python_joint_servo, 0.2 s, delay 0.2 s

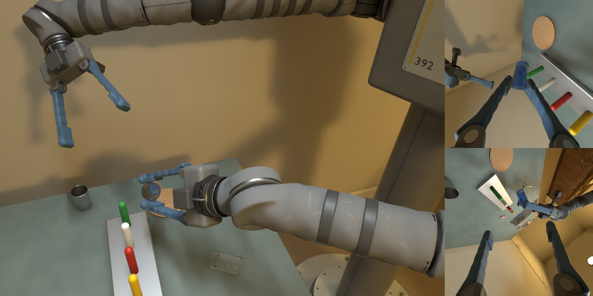R joints 94 20 118 32 44 154 27, 648 -406 1041, 13 85 -51, -75 42 51, 124. L joints 69 3 -83 67 -97 29 -151, 621 -270 943, 26 -86 -44, 35 51 -79, 32. Camera 827 177 1438, -51 -58 -63, -76 66 0
right.servo_j([1.640, 0.347, 2.068, 0.560, 0.768, 2.692, 0.476])
right.gripper.move(0.124)
left.servo_j([1.199, 0.047, -1.457, 1.164, -1.694, 0.499, -2.627])
left.gripper.move(0.032)

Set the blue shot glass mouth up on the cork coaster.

right.servo_j([1.641, 0.346, 2.068, 0.563, 0.767, 2.692, 0.475])
left.servo_j([1.321, -0.047, -1.662, 1.188, -2.030, 0.528, -2.452])
left.gripper.move(0.022)
